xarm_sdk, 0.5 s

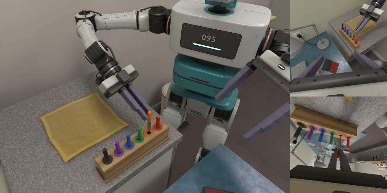R 436 -90 1024, 16 80 -57, -98 20 0, 12. L 409 152 1124, 42 -45 -79, -74 -68 0, 128. Base. Camera 834 122 1517, -65 -35 -68, -48 88 0
right.set_servo_cartesian([436.5, -89.8, 1023.6, 179.6, 54.9, -101.7])
right.set_gripper_position(78)
left.set_servo_cartesian([409.5, 152.5, 1124.3, -179.9, -37.8, -47.5])
left.set_gripper_position(850)
base.move(0.0, 0.0, 0.0)

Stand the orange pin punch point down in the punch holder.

right.set_servo_cartesian([436.0, -89.3, 979.0, 179.6, 54.9, -101.7])
right.set_gripper_position(0)
left.set_servo_cartesian([409.4, 152.4, 1124.4, -179.9, -37.8, -47.4])
